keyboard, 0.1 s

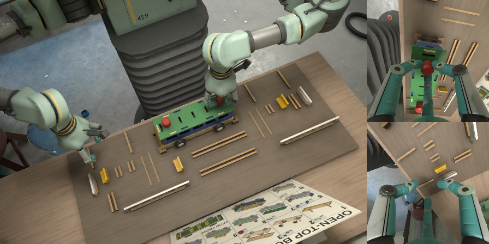R -348 746 297, 0 100 0, -61 0 -79, 46, tips 0 -31 147, 27 16 147, -27 15 146. L 45 772 455, 0 100 0, 88 0 -48, 21, tips 0 18 146, 17 -9 146, -16 -9 146. Base. Camera 914, -8 89 44, 100 9 0

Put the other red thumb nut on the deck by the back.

L> f2 x15
